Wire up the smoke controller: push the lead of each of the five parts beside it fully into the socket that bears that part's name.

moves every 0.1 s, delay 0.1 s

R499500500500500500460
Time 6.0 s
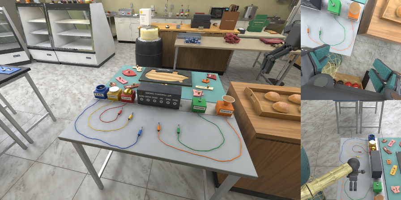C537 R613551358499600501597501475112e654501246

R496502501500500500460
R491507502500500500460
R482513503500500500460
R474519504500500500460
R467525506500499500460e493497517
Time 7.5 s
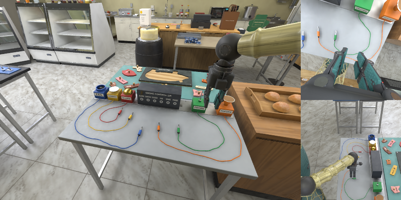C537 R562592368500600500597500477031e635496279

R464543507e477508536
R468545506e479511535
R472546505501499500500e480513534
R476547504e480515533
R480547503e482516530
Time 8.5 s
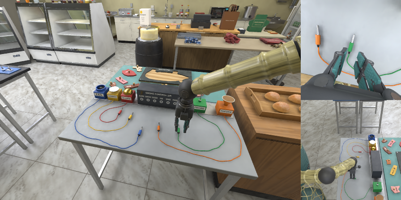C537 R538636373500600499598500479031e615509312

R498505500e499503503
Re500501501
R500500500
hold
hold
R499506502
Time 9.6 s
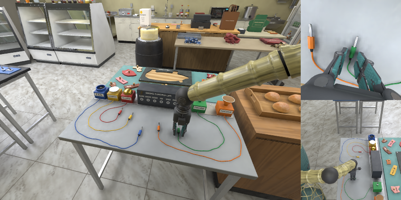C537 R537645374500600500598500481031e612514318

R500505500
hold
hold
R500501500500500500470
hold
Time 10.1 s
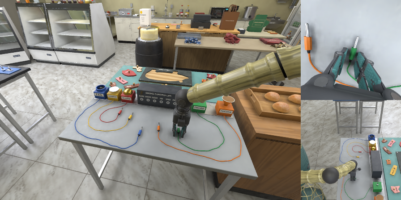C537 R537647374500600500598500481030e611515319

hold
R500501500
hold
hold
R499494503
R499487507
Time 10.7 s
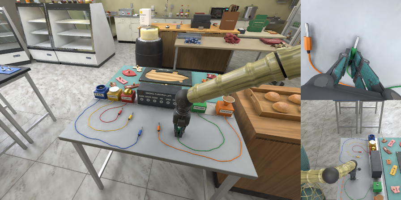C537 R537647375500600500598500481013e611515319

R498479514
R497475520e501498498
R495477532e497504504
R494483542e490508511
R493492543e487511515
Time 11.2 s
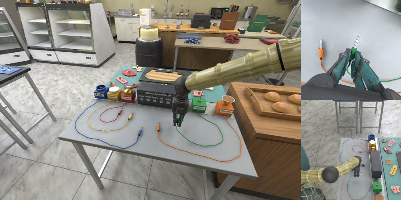C537 R535637385500600500598500481013e610514319

R494499539501501500500e487513515
R497502530
R500502522
R501501514
R501501508
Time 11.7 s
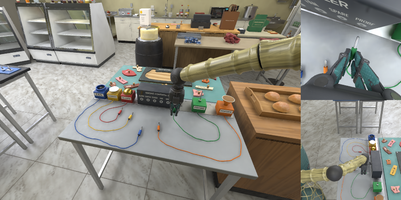C537 R534635404500600500598500480013e604520326

R500501504
hold
R500500500
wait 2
R500500501
R500500504
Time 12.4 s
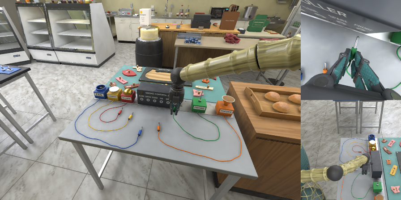C537 R534635406500600500598500480013e603521327

R500500505
R500499505
R501499505
R501500505
R501500505
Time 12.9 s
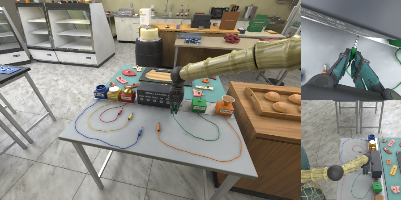C537 R534635408500600500598500480013e603522328

R501500505e501505502
R500499505
R501500505
R501500505
R501500504
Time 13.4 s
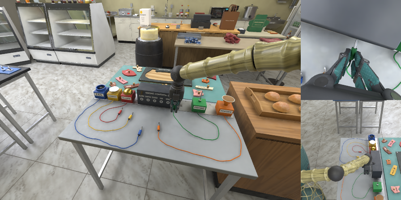C537 R535635411500600500598500480013e602524329

R501500504
R501500505
R501500506500501500500
R501500506
R501501506
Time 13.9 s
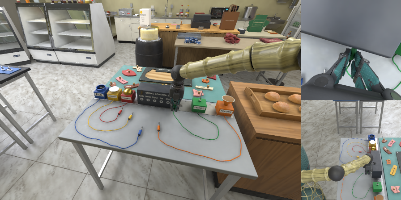C537 R535635414500600500598500479013e602525330

R501501506
R501501507
R502501508
R502501509
R502501508
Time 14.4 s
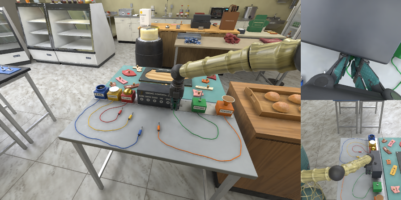C537 R536635416500600500598500479013e601526331

R502501508
R502501509
hold
R502501508
hold
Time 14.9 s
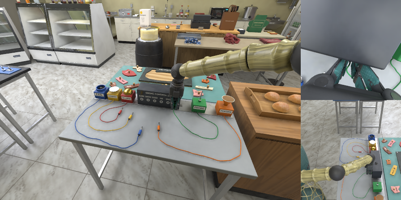C537 R536635418500600499598500479013e600527332

hold
R501501503e504501499
R500501499
hold
R499501499
hold
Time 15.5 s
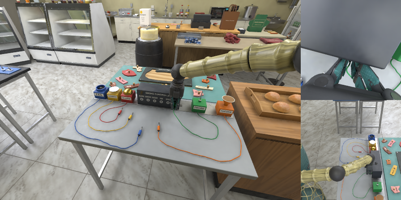C537 R536635417500600500598500479013e601527331

hold
R500500500
hold
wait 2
R500500500500500500516
hold
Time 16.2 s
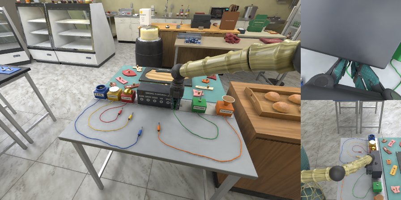C537 R536635417500600500598500479013e601527331

hold
hold
R499497499
R498489496
R496482491
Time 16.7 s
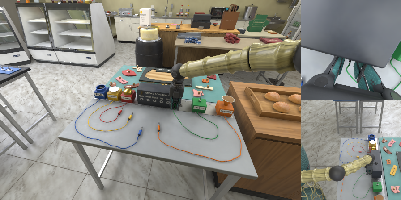C537 R536635416500600500598500479030e601526331

R492480485
R485483477e502484491
R478488469500499500500e500484491
R473495462500498500500e496483492
R470498458499497500500e493483493
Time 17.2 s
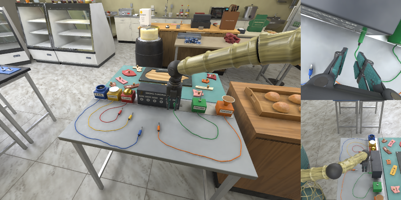C537 R528626404500600501598500480030e601517326

R470502457499497500500e491485495
R472510459499496500500e490490498
R476516465499495500500e490496502
R481519474500496501500e491501504
R487519481500496501500e493504505
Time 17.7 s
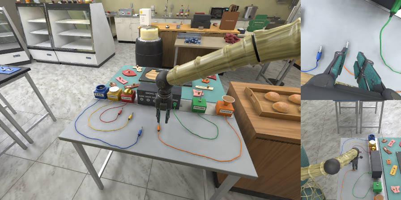C537 R513631383501600500599499487030e596510324

R492514488499496500500e495505505
R495509493
R497505497500499500500
R499502499
hold
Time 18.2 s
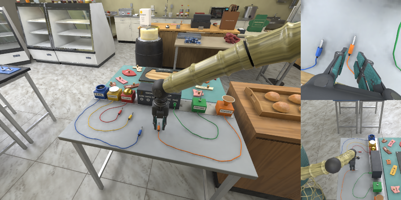C537 R510637378500600500600500492030e593512326

hold
R499507500
R497514501
R497519501
R498520501e498511508
R500515500
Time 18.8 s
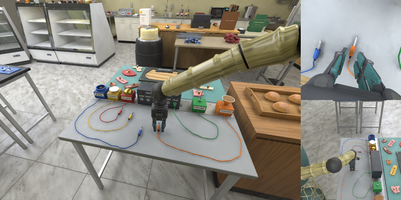C537 R509642379500600500600500492030e591514328

R500509500
R499505500
R499503500
hold
hold
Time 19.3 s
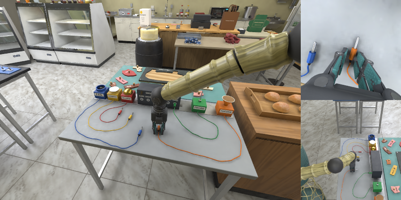C537 R509647379500600500600500492029e590517330

R500502500500500500470
hold
hold
hold
hold
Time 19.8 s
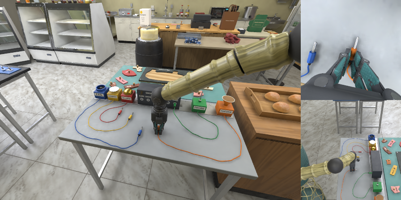C537 R509647379500600500600500492013e590517330

hold
R500495502
R499489506
R497480510500501500500
R496474514e502495496
R493472523500502500500e500498499
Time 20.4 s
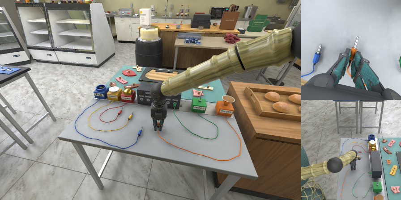C537 R508643381500600500600500491013e590515329

R491475532500503500500e492502504
R487484540500504500500e484508510
R485494543500504500500e479515515
R488501541500503500500e480517515
R492504534501503500500e483516513
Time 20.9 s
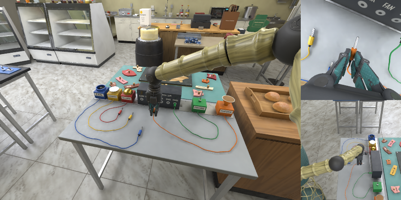C537 R502632402500600499599500485013e585519333

R496506525501504500500e488514510
R499506518501503500500e492510507
R500506512501502500500e495507504
R501504507
R501502503
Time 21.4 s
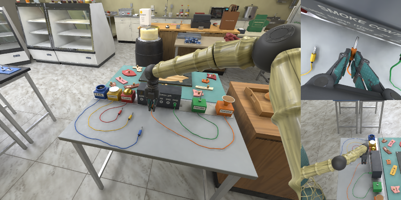C537 R501635413500600499598500480013e578526338

hold
R500500500
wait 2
R500500500
hold
R500500502
R500500504
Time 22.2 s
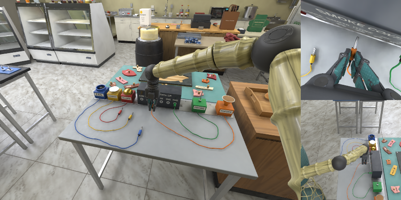C537 R501635414500600500598500480013e578526338

R501500505500501500500
R501500505
R501500505
R501500505
R501499505
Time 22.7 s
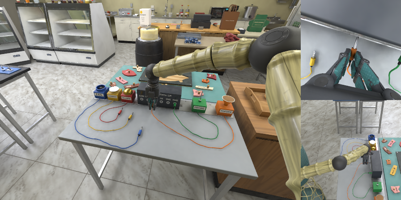C537 R502635417500600500598500479013e577527339

R501499505
R501500505
R501500505
R501500505
R501500505
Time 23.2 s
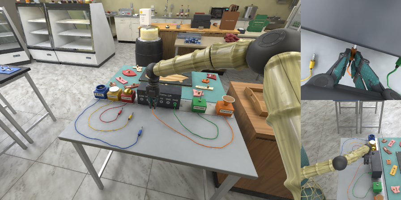C537 R502635420500600500598500479013e577529340

R501500506
R501500507
R501500507e500505502
R501500506e501505502
R501500508e500504502
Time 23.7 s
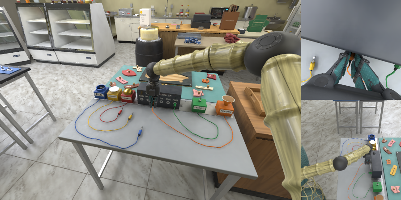C537 R503635422500600499598500479013e576530341

R502500509
R502500510
R502500511
R502500510
R502500510
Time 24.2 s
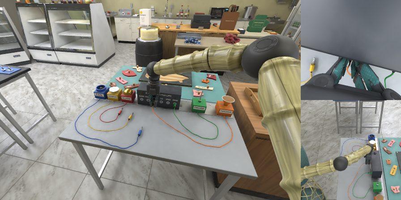C537 R503635424500600499598500479013e576532342

hold
hold
R501500503
R500500500
R500500499
